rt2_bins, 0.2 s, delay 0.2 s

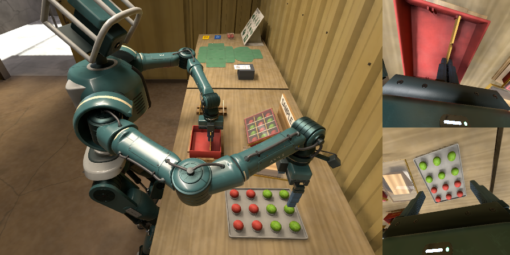R 551 -398 187, -1 0 -100, -26 -97 0, 110. L 415 10 48, 0 -1 -100, 97 -25 0, 2. Base. Camera 224 -758 746, 10 78 -62, 99 -16 -4

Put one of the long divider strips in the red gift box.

0 128 128 128 128 128 128 0 128 128 125 128 128 128 254 128 128 128
